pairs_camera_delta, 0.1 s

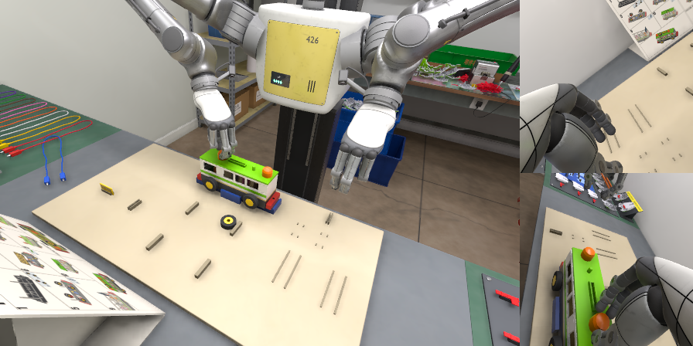R -95 -60 697, -6 80 60, 46 55 -70, 22, tips 15 31 134, 26 68 135, 7 69 136, -11 43 71. L 168 11 544, -6 80 60, 47 -50 73, 33, tips 14 -26 134, 26 -75 135, 7 -75 135, -11 -44 71. Base. Camera 505, 6 -80 -59

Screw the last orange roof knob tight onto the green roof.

R: position x=+0 y=+0 z=+1 rotation rx=-0.2 ry=+4.0 rz=+3.0 grip=-5 thumb thumb_x=+0 thumb_y=+3 thumb_z=+0 index index_x=+0 index_y=-5 index_z=+0 middle middle_x=+0 middle_y=-1 middle_z=-1 ring ring_x=+0 ring_y=+0 ring_z=-1 | L: position x=+0 y=+0 z=+0 grip=-1 thumb thumb_x=+0 thumb_y=+0 thumb_z=+0 middle middle_x=+0 middle_y=-1 middle_z=+0 ring ring_x=-1 ring_y=+0 ring_z=+0 | base forward=+0 left=+0 turn_left=+0.0
